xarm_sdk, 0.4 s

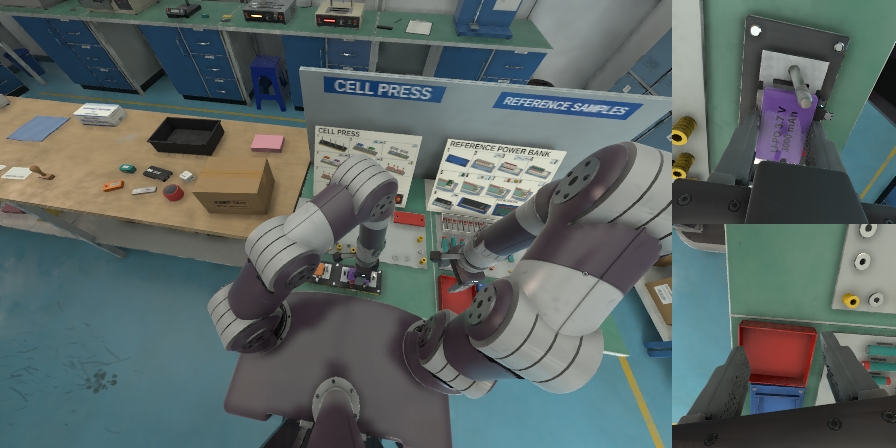R 280 -286 990, 0 0 -100, 97 26 0, 67. L 284 -28 872, -8 5 -100, -100 0 8, 45. Base. Camera 9 10 1641, 52 9 -85, 16 -99 0
right.set_servo_cartesian([279.8, -286.2, 990.3, 179.8, 0.3, 105.0])
right.set_gripper_position(609)
left.set_servo_cartesian([284.4, -27.6, 872.5, 175.6, 2.8, -90.2])
left.set_gripper_position(409)
base.move(0.0, 0.0, 0.0)

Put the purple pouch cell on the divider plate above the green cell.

right.set_servo_cartesian([280.0, -286.2, 990.2, 179.8, 0.3, 105.0])
left.set_servo_cartesian([284.5, -29.4, 866.5, 175.5, 1.8, -90.4])
left.set_gripper_position(375)
base.move(-0.1, 0.1, 0.0)
